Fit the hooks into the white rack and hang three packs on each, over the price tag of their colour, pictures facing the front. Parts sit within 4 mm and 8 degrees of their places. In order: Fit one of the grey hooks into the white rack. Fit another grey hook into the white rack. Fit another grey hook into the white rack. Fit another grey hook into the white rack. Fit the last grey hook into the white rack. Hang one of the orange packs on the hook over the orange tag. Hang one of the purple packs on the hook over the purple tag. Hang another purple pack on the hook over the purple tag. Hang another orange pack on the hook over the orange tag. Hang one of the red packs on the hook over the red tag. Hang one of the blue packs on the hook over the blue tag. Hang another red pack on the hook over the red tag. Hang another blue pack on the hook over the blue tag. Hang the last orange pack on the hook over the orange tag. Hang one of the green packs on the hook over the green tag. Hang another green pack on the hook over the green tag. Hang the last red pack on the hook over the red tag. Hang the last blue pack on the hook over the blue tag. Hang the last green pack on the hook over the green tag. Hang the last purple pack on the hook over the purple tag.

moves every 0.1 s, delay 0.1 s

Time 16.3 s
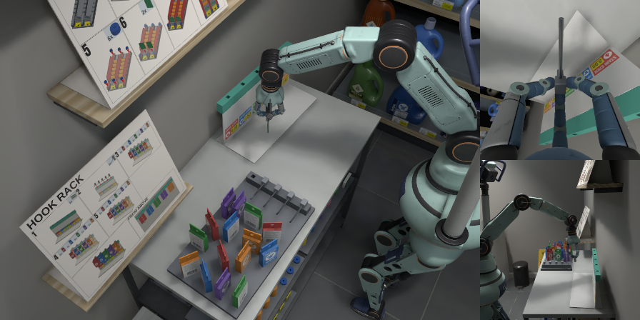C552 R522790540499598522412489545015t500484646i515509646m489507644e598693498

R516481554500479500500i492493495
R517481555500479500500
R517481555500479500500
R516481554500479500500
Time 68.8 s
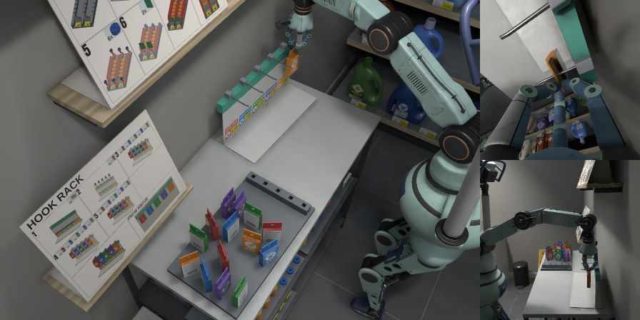C552 R548780606498600498509502600000t500495645i508505646m495503645e604724541

R495501505
hold
hold
hold
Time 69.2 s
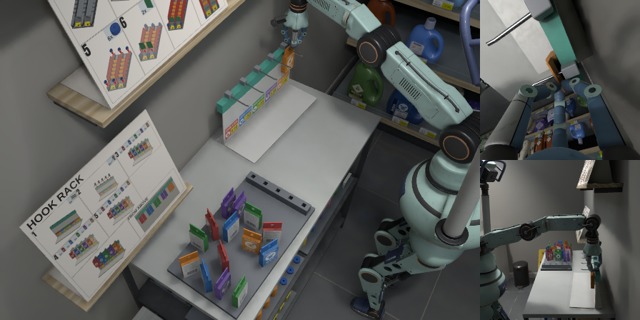C552 R546781608498600498509502600000t500495645i508505646m495503645e602731543

Rt500523484i471482475m529484474
Rt500508495i489493493m511494493
Rt500499500i501500500m499500500
Rt500497500i502501500m498502500
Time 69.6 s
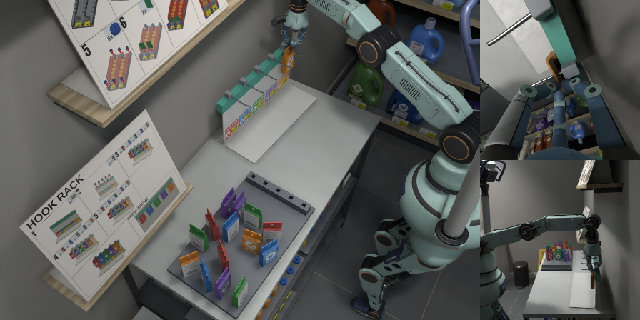C552 R546781608498600498509502600001t500493646i509506646m494503646e602731543

Rt500496500i503502500m497502500
hold
Ri501501499
Rt500499500m498502500
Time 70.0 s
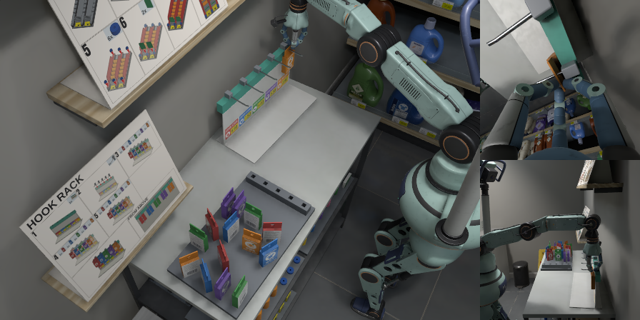C552 R546781608498600498509502600007t500489646i512508646m491504646e602731543

R500499500t500498500i500499500m498502500
R500491500t500497501m498502501e497520505
R501489499m498501501e496529507
R501495499i500500501e498518504
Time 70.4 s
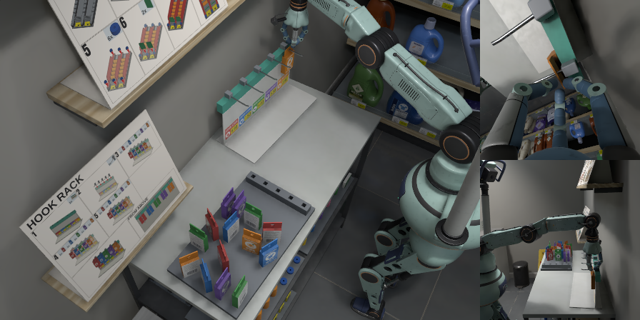C552 R546778608497600498509502600011t500487646i512507646m489506647e601738544

Rm499501500
hold
hold
R499493501501500501500e505464491
